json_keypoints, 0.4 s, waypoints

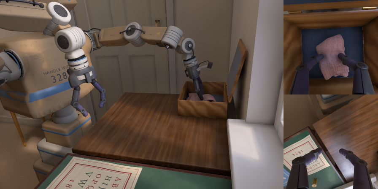R 359 -172 150, 7 6 -100, 36 93 8, 46, tips 0 -31 146, 0 31 146. L 645 240 51, 31 3 -95, 12 -99 0, 38, tips 0 28 146, 0 -27 147. Base. Camera 816 -663 457, -43 81 -39, 90 43 -10
{"right": {"points": [351.2, -179.5, 269.1, 347.4, -202.6, 146.9, 370.9, -141.4, 152.3], "thumb": [0.0, -31.4, 146.3], "index": [0.0, 31.0, 146.2]}, "left": {"points": [608.1, 236.3, 165.3, 648.5, 211.6, 51.3, 641.7, 269.3, 51.1], "thumb": [0.0, 27.7, 146.2], "index": [0.0, -26.9, 146.7]}, "base": [0.0, 0.0, 0.000]}

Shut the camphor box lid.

{"right": {"points": [350.8, -179.4, 269.4, 347.1, -202.4, 147.2, 370.5, -141.4, 152.5], "thumb": [0.0, -31.2, 146.2]}, "left": {"points": [591.0, 236.6, 234.8, 632.9, 211.8, 121.5, 625.1, 267.9, 120.5], "thumb": [0.0, 27.2, 146.4], "index": [0.0, -26.2, 146.7]}, "base": [0.1, 0.0, 0.000]}
